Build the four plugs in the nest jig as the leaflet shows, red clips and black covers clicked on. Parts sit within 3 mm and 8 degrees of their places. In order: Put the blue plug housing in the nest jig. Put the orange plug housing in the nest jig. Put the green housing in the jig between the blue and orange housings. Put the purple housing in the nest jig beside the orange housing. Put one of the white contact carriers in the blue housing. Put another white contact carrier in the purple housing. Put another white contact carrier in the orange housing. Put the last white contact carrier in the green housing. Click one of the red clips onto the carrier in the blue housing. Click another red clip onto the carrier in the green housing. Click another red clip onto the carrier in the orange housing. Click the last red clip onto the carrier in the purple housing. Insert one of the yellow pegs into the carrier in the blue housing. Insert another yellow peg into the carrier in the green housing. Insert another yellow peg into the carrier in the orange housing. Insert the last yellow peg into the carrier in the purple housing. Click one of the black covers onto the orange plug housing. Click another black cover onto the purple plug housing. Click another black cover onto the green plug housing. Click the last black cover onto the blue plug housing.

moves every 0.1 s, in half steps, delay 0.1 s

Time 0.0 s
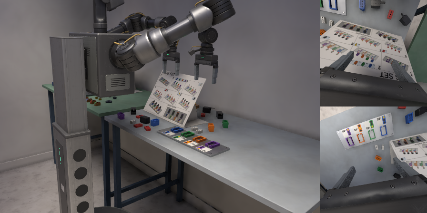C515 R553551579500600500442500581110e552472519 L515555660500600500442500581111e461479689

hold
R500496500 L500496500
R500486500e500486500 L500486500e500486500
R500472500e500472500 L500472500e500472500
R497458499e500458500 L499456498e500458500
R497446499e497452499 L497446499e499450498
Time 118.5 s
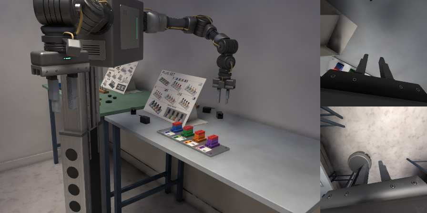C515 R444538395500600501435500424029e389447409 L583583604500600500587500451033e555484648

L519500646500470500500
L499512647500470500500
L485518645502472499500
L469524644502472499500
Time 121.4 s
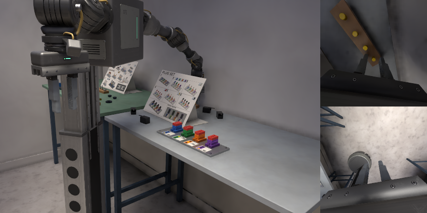C515 R444538395500600501435500424029e389446408 L561614712500600500599500516033e522501686

L500502500
hold
hold
hold
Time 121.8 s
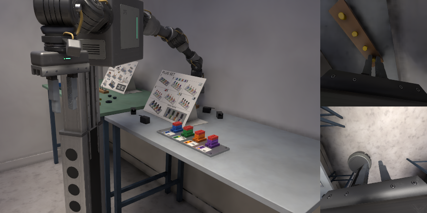C515 R444538395500600501435500424029e389446408 L561615712500600500599500516011e522502685

L500496500
L500478500
L502452495
L511426465
L522408430
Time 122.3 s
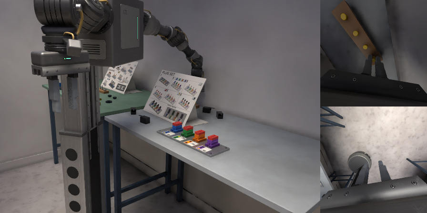C515 R444538395500600501435500424029e389446408 L561611711500600500599500516011e520499687

L535408398
L540414382
L544424371
L546428368
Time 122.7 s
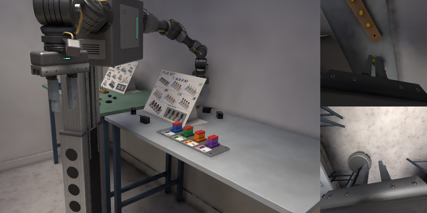C515 R444538395500600501435500424029e389446408 L567594695500600500599500516011e517488691

L547432365e546476472
L547432365e555476463
L546434363e564474454
L546438363e568474445
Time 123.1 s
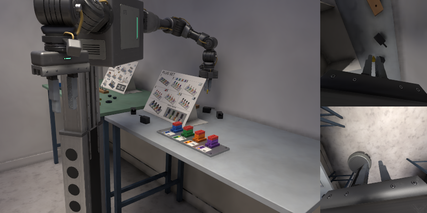C515 R444538395500600501435500424029e389446408 L576581670500600500599500516011e524484687

L547444361e574472435
L545454360e577468422
L535468358e575472414
L521482358500500500500
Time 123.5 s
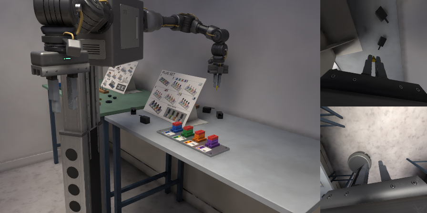C515 R444538395500600501435500424029e389446408 L584570643500600500599500516011e538478675

L493500364
L462516371
L430528383499502498500
L407536395498504501500e526520459
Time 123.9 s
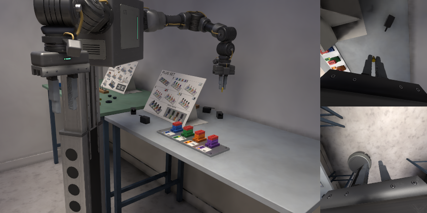C515 R444538395500600501435500424029e389446408 L584569617500600501599500516011e548477660

L389542407498508501500
L380544416498512501500
L372546422500516500500
L370544428500516500500
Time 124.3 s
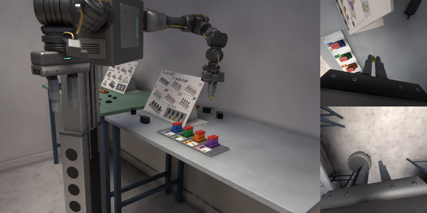C515 R444538395500600501435500424029e389446408 L564577598500600500599500512011e553483652

L366548437499518503500e528546423
L369548446499518503500e524554416
L379552461498516501500e517558415
L393554472500514500500e514556414
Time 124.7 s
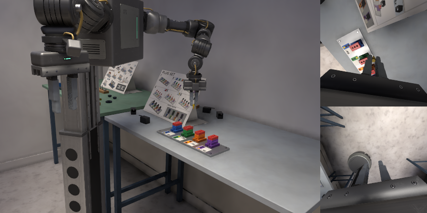C515 R444538395500600501435500424029e389446408 L539586586500600500600500500011e558492638

L417556482500510500500e506554429
L442554492500508500500e499548451
L465546498e493546481
L483534502e491534496
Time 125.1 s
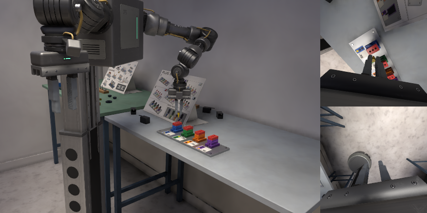C515 R444538395500600501435500424029e389446408 L522596582500600500600500493011e559503623

L494522501
L498512501
hold
hold
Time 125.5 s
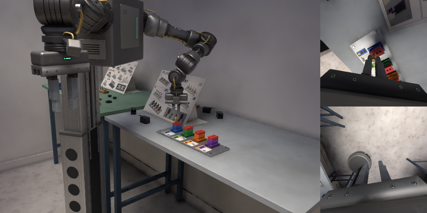C515 R444538395500600501435500424029e389446408 L520601582500600500600500492011e558508623

hold
L501500502
L502502504
L503506505501500502500
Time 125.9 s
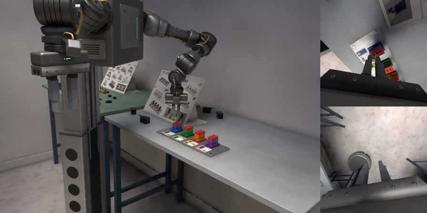C515 R444538395500600501435500424029e389446408 L520601582500600500600500492011e558508623

L500510504
L499512503
L500514500
L500516500
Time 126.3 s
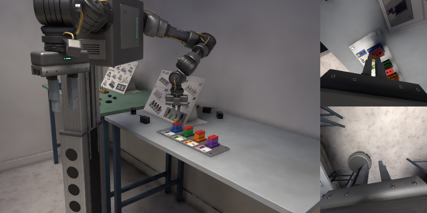C515 R444538395500600501435500424029e389446408 L520603583500600500600501492011e557509624

L500518500
L500514500
L500510500
hold
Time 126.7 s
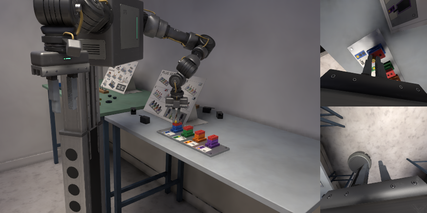C515 R444538395500600501435500424029e389446408 L520606583499600500600501492011e557511625

L500502500
hold
hold
L500502500500500500513
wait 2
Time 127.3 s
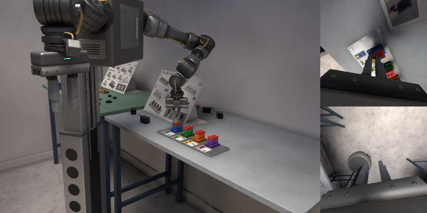C515 R444538395500600501435500424029e389446408 L520606582500600500600500492014e556512625

hold
L500488500
L501468502
L521442501500500500508
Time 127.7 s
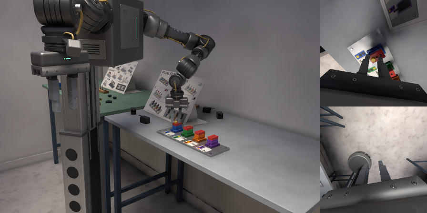C515 R444538395500600501435500424029e389446408 L520605583500600500600500492024e556511625

L550420501
L582410507
L605412520e504396568
L615422535e492402581
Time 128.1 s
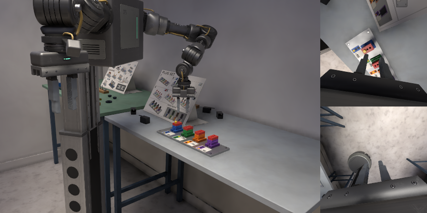C515 R444538395500600501435500424029e389446408 L531590583500600500600500492032e559498628

L620426546
L620428553500502500500
L616428559
L616428564
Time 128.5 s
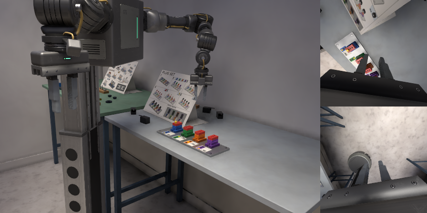C515 R444538395500600501435500424029e389446408 L553576592499600500600501491032e557482644

L614430567
L609432572
L602434580e477446530
L590438591e474440529
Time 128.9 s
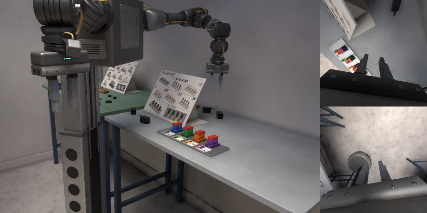C515 R444538395500600501435500424029e389446408 L575563605499600500600501491032e551472655

L573446602e474456532
L542464611e465480550
L512486622e454498567
L484510630e442512580
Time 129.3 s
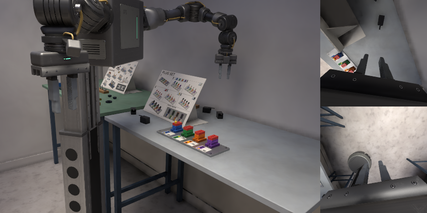C515 R444538395500600501435500424029e389446408 L587554624499600500600501491032e546464661

L465530633e435526583
L453546630500502500500e429538584
L449558628
L448564626
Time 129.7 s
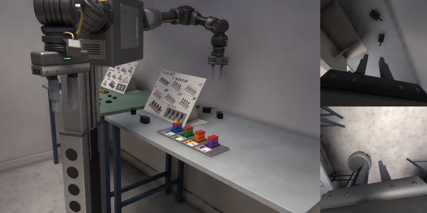C515 R444538395500600501435500424029e389446408 L581560649499600500600501490032e534468677

L449568623
L450570621
L450572621
L451572622
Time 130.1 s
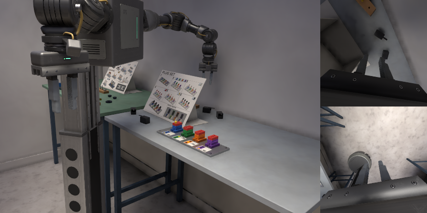C515 R444538395500600501435500424029e389446408 L571573673499600500599501490032e521476689

Re500500500 L452572621e448540529
L452572620
L451574618
L459574607
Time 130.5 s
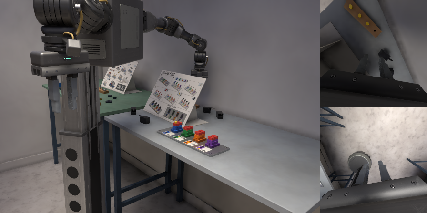C515 R444538395500600501435501424029e389446408 L562587696499600500600501490032e511484695

L461576594
L472572576
L478566554
L486554534
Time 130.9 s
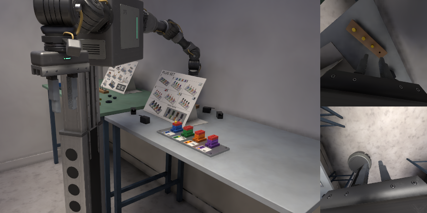C515 R444538395500600501435500424029e389446408 L555601714499600500599501490032e512489694

L491540518e507534492
L497524508
L498514501
L502506499
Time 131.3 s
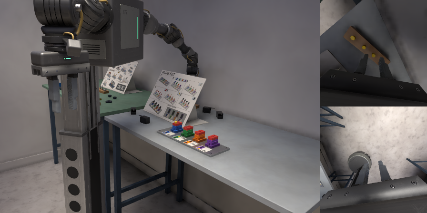C515 R444538395500600501435500424029e389446408 L553608717499600500600501490032e514495692

hold
L500500500
hold
hold
L498508501
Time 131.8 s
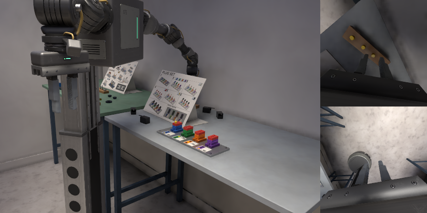C515 R444538395500600501435500424029e389446408 L554609717499600500600500490032e514496692

L497518499
L497526499
L499526498
L500522500
